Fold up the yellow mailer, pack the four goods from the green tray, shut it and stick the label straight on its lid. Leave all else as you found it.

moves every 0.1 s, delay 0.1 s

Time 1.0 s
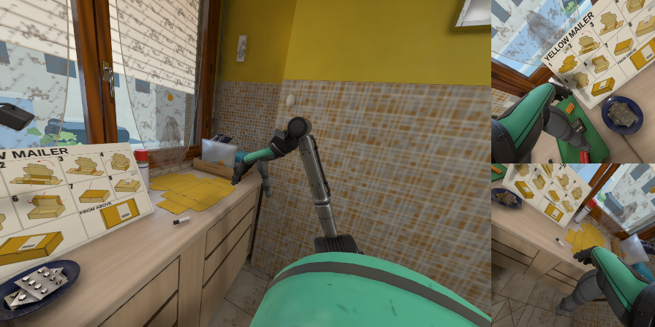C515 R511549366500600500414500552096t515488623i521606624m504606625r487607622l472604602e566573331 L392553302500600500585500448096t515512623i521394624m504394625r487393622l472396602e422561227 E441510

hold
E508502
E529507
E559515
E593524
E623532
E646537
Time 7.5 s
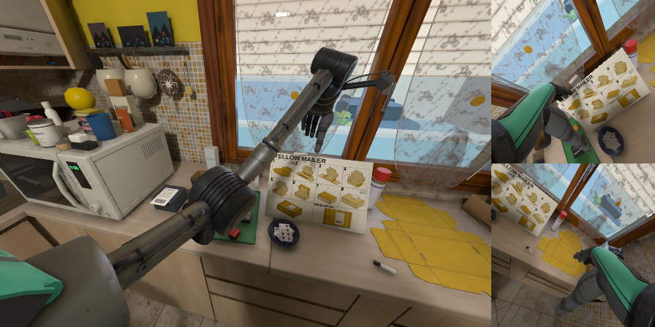C531 R643545264500600500531500595096t515488623i521606624m504606625r487607622l472604602e620568202 L554550366500600499468499405096t515512623i521394624m504394625r487393622l472396602e490552306 E518530

B520437504
B520434504
B520432504
B521431504
B521431504
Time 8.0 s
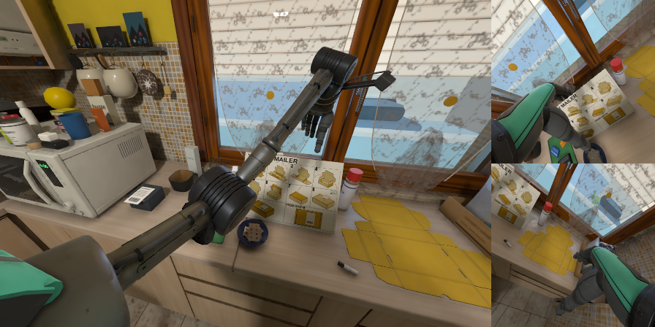C531 R643545264500600500531500595096t515488623i521606624m504606625r487607622l472604602e620568201 L554550366500600499468499405096t515512623i521394624m504394625r487393622l472396602e490552306 E518530

B521430504
B521430504
B521431504
B520433504
B520434504
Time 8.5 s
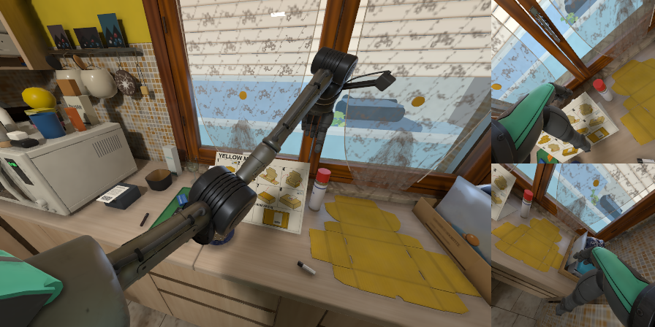C531 R643545264500600500531500595096t515488623i521606624m504606625r487607622l472604602e619568201 L554550366499600499468499405096t515512623i521394624m504394625r487393622l472396602e489552306 E518530

B520436504
B519439504
B517442504
B516446503
B515450503
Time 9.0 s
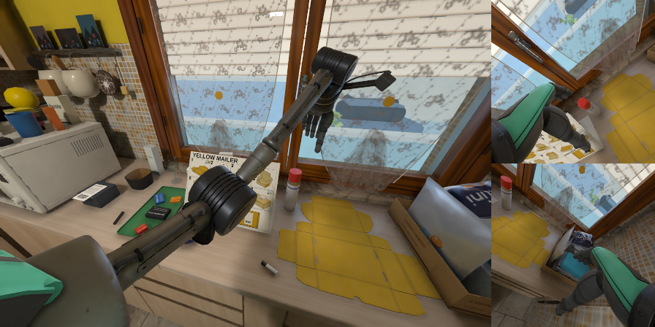C531 R643545264500600500531500595096t515488623i521606624m504606625r487607622l472604602e619568201 L554550366499600499468499405096t515512623i521394624m504394625r487393622l472396602e489552306 E518530

B514454503
B513458503
B511463502
B510469502
B508474501
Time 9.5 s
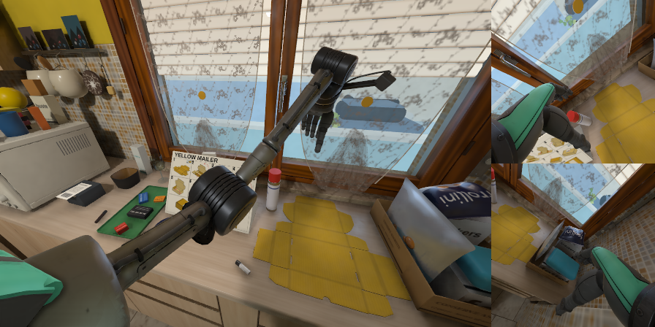C531 R643545264500600500531500595096t515488623i521606624m504606625r487607622l472604602e619568201 L554550366499600499468499405096t515512623i521394624m504394625r487393622l472396602e489552306 E518530

B506480501
B504486501
B502492501
hold
hold
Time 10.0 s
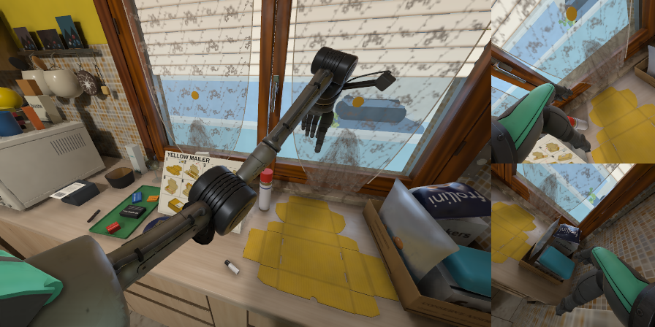C531 R643545264500600500531500595096t515488623i521606624m504606625r487607622l472604602e619568201 L554550366499600499468499405096t515512623i521394624m504394625r487393622l472396602e489552306 E518530

hold
hold
hold
hold
E494503
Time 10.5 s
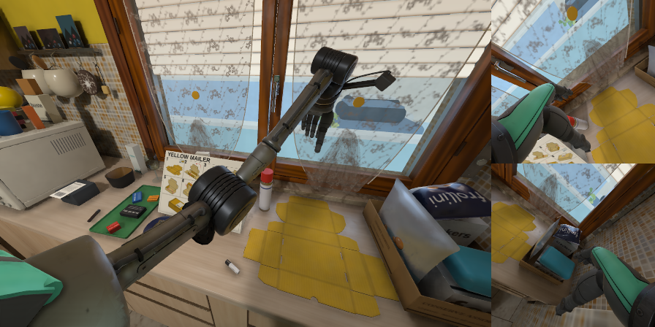C531 R643545264500600500531500595096t515488623i521606624m504606625r487607622l472604602e619568201 L554550366499600499468499405096t515512623i521394624m504394625r487393622l472396602e489552306 E518530

E473515
E442534
E412551
E398559
E407554
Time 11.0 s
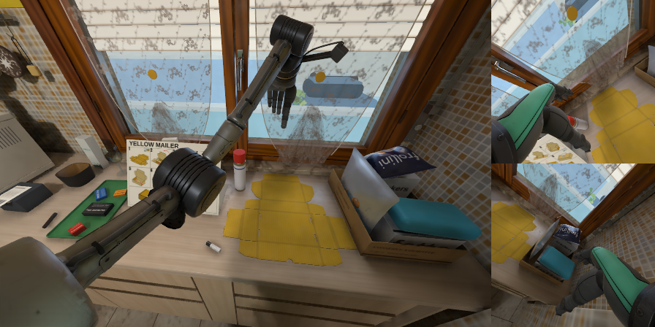C540 R627541304500600500503500600096t515488623i521606624m504606625r487607622l472604602e622564238 L513546377500600499496499400096t515512623i521394624m504394625r487393622l472396602e468548301 E502539

E436537
hold
hold
hold
hold
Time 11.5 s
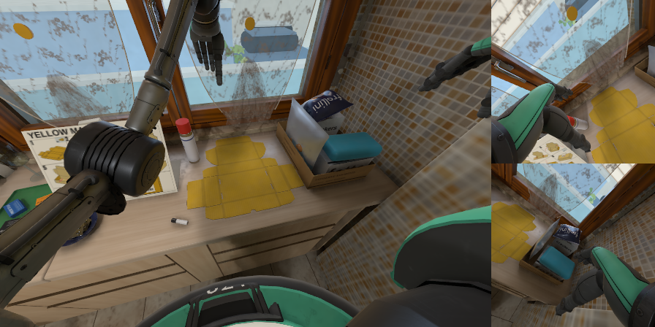C548 R607539331500600500481500598096t515488623i521606624m504606625r487607622l472604602e617562266 L480543377500600499518499402096t515512623i521394624m504394625r487393622l472396602e453546294 E489547

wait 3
Li499500500m500505500r500501500
Li497500500m500529496r500518501l500505503
Li495500500m501554477r501547490l503533506
Li495500500m502553460r502563461l507560489
Lm502533455r502546449l507558460
